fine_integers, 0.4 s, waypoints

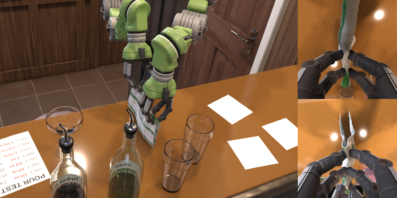R 579 124 1190, 33 26 -91, -65 76 -2, 0, tips 18 -4 147, 18 10 147, -18 4 147, -18 -6 148. L 688 215 1181, 3 -4 -100, -65 76 -5, 0, tips 18 5 147, 18 -10 147, -18 -9 147, -18 6 147. Camera 1470 397 1894, -75 -20 -63, -33 94 11
57938,12375,118994,-9517,25454,1817,0,1797,-384,14728,1842,1018,14717,-1842,413,14699,-1842,-569,14769,68844,21539,118129,-10884,29251,-739,0,1834,473,14680,1842,-1026,14664,-1842,-865,14733,-1842,634,14716

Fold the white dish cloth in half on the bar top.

55499,15273,115726,-9626,25229,976,0,1799,1522,13633,1842,-1776,13219,-1842,-2092,13200,-1842,2130,13172,66331,24372,114902,-10714,28783,-2590,0,1834,-3015,12084,1842,3782,10792,-1842,3907,10686,-1842,-4062,10619
